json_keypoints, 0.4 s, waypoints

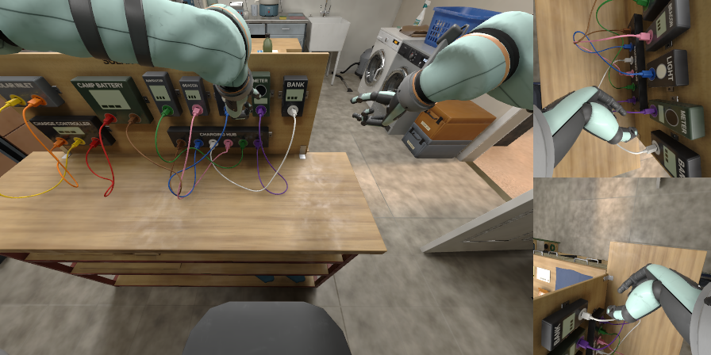R 533 -211 294, 71 63 -31, 0 -44 -90, 16, tips 13 19 104, 13 59 105, 5 37 62. L 563 32 291, 76 -51 -40, 9 -53 84, 15, tips 13 -20 104, 13 -59 105, 5 -37 61. Base. Head 0 42. Camera 140 -1 507, 65 0 -76, 0 -100 0
{"right": {"points": [447.6, -286.9, 330.7, 533.3, -203.5, 310.2, 533.4, -219.4, 277.7], "thumb": [12.7, 19.2, 104.1], "index": [12.8, 59.3, 105.5], "middle": [5.3, 36.5, 62.5]}, "left": {"points": [472.2, 93.5, 338.8, 564.6, 22.4, 305.5, 561.5, 41.0, 275.7], "thumb": [13.2, -19.9, 104.5], "index": [12.9, -58.9, 105.0], "middle": [5.5, -36.5, 61.4]}, "base": [0.0, 0.0, 0.000], "head": [0.001, 0.741]}

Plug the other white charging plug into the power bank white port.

{"right": {"points": [412.0, -334.0, 384.2, 497.5, -257.9, 343.8, 497.3, -281.0, 316.2], "thumb": [12.5, 19.3, 104.1], "index": [12.7, 59.5, 105.7], "middle": [5.0, 37.0, 62.3]}, "left": {"points": [444.5, 184.5, 361.7, 534.1, 111.6, 324.8, 532.0, 131.7, 296.4], "thumb": [13.7, -20.6, 104.3], "index": [12.9, -58.1, 105.0], "middle": [5.5, -36.2, 61.4]}, "base": [0.0, -0.2, 0.000]}
